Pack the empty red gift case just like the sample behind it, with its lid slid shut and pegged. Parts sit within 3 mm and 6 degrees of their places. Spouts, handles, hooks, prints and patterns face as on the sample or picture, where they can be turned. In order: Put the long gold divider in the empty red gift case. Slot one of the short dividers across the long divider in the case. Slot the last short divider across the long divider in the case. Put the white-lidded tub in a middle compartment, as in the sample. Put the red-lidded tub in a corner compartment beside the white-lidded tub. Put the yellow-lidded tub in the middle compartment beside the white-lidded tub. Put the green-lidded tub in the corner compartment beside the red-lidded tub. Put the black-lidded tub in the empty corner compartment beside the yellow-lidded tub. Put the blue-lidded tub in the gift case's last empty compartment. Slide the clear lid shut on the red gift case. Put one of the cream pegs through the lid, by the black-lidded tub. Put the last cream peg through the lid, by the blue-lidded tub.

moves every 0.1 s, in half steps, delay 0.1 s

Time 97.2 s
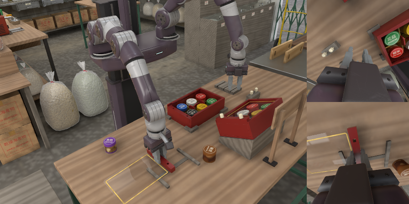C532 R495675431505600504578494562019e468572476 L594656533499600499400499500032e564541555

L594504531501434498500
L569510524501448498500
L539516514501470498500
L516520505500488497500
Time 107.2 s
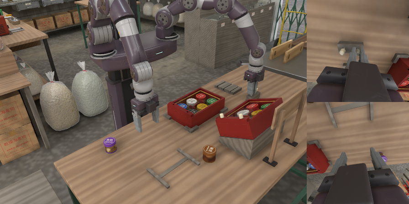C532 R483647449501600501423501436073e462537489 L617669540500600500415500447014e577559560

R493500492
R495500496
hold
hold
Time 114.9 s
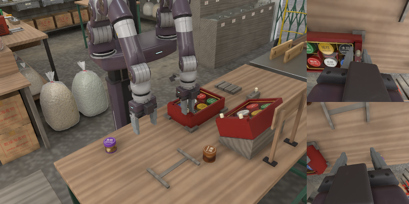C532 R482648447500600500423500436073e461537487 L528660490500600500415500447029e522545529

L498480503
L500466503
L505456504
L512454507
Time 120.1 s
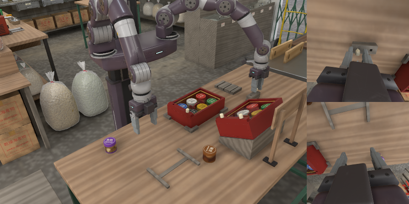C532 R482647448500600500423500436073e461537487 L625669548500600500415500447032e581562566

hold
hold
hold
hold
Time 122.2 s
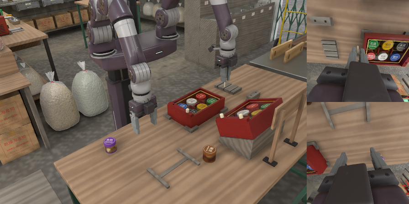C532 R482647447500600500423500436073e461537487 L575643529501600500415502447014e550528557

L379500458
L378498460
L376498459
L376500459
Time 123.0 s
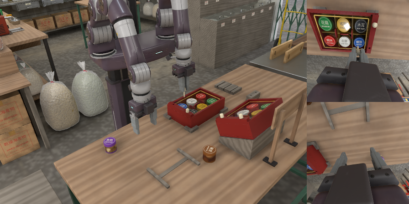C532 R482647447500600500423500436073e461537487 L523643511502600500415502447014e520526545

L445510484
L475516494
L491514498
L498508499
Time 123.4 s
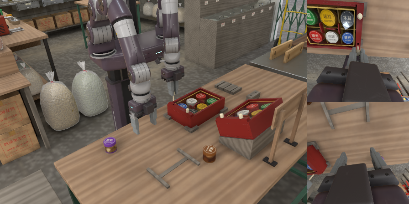C532 R481648447501600500423500436073e461537487 L513646507501600500415501447014e512528542

hold
L500500503
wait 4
L502500504
hold
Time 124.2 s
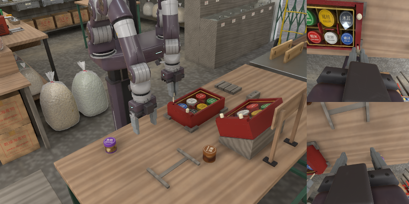C532 R482648447501600500423500436073e461537487 L513647507501600500415500447014e512529541

hold
hold
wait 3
L498504503498500499500
L498508503
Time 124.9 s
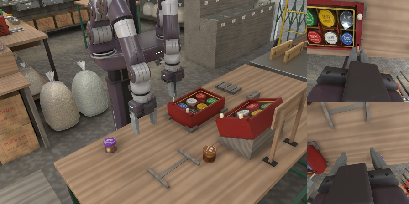C532 R482648447501600500423500436073e461537487 L513647507501600500415500447014e512529541

L499510504498500499500
L500510503
L500512503
L499512502
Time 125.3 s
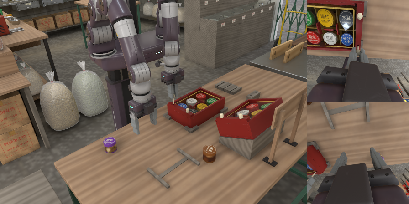C532 R482648447501600500423500436073e461537487 L513650508501600499415501447014e512531540

L499506502
hold
L500498503
hold
L500500503
L500508503
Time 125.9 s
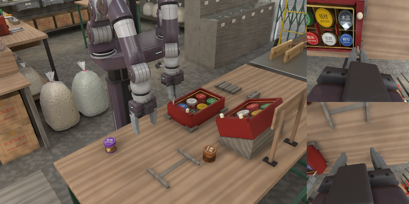C532 R481647447501600500423500436073e461537487 L513651508501600499415501447014e512532539

L500514503
L500518503
L500522503
L500522503
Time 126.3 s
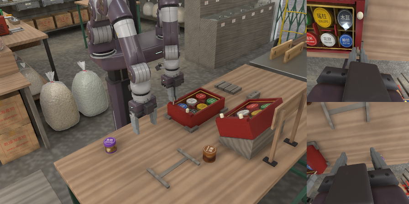C532 R482648447501600500423500436073e461537487 L513654508501600499415501447014e512534538

L500522503
L500522503
L502520504
L502514504
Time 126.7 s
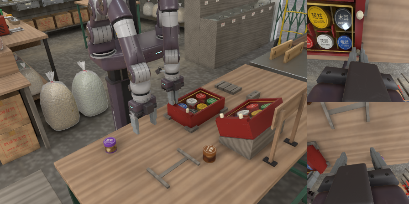C532 R481647447501600500423500436073e461537487 L513658507501600499415500447014e512538535

hold
hold
L501502506
L501496506
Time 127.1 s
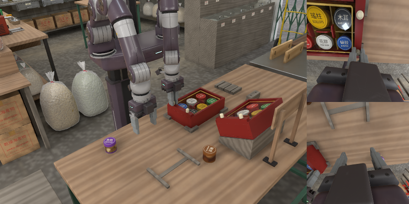C532 R481648448501600500423500436073e461537487 L513659507501600499415500447014e512538535

L501494506
hold
hold
hold
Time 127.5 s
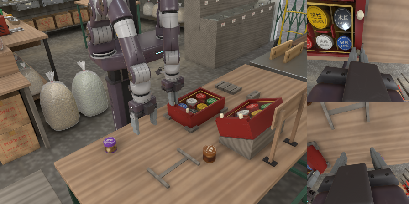C532 R482648447501600500423501436073e461537487 L513659507501600499415500447014e512538535

L500502503
L500508503
hold
L502506504500500500515
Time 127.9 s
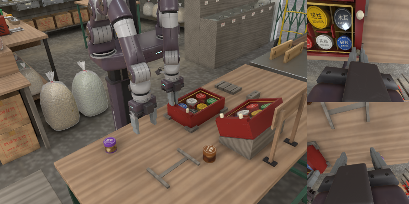C532 R481647448501600500423500436073e461537487 L513659507501600499415500447014e512538535

hold
L500502503
hold
L498494503
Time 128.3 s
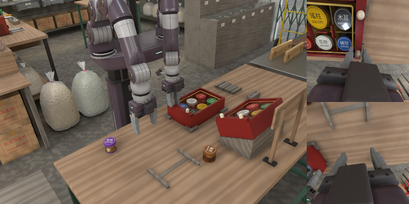C532 R482648447501600500423500436073e461537487 L513660507501600499415500447029e512539535

L499484502
L502466501
L502438501
L500412503
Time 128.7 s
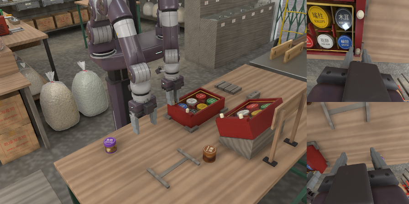C532 R481648447501600500423500436073e461537487 L513656507501600499415500447029e512536537

L504398508
L517396515
L542422534
L567452554
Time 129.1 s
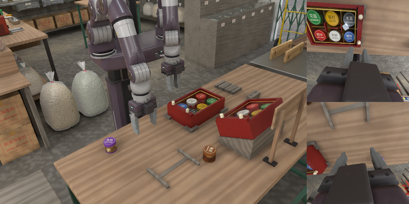C532 R481647447501600500423501436073e461537487 L515636509502600498415500447029e513521548

L585478567502500501500
L593492576502500501540
L592498575503500500540
L579500568503500500540
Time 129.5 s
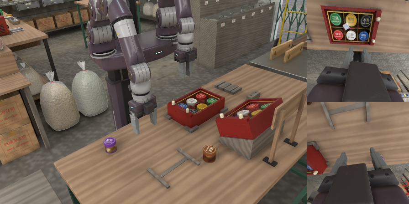C532 R482648447501600500423501436073e461537487 L531630522500600498415499447029e521515559

L558500550503500500540
L536498532501498498531
L518498516
hold
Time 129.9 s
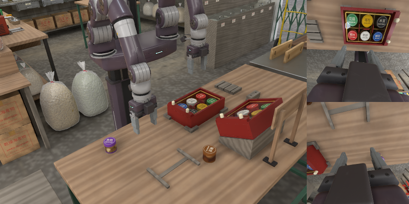C532 R482647447501600500423500436073e461537487 L544630533499600499415499447070e528513565

L500500503
hold
hold
hold
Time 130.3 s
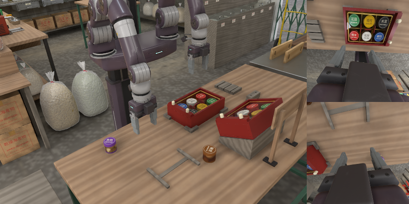C532 R482647447501600500423500436073e461537487 L545630533500600499415499447074e528514565

hold
hold
hold
hold
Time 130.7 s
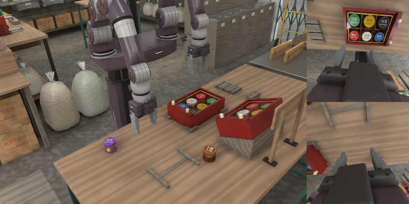C532 R482647447500600500423500436073e461537487 L545630533500600500415500447074e528514565

hold
hold
hold
hold
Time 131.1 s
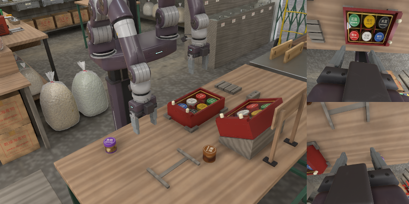C532 R482647447500600500423500436073e461537487 L545630533500600500415500447074e528514565

done
